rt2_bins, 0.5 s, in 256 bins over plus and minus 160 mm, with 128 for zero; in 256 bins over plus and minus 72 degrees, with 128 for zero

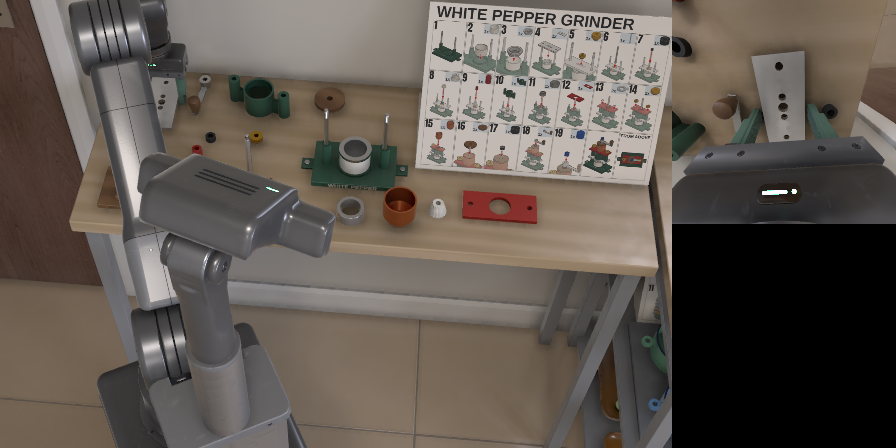R 696 -154 12, 0 0 -100, 47 88 0, 66. Base. Camera -630 86 1372, 54 -25 -80, -41 -91 1

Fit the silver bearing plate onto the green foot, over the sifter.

0 128 128 134 128 128 129 144 128 128 128
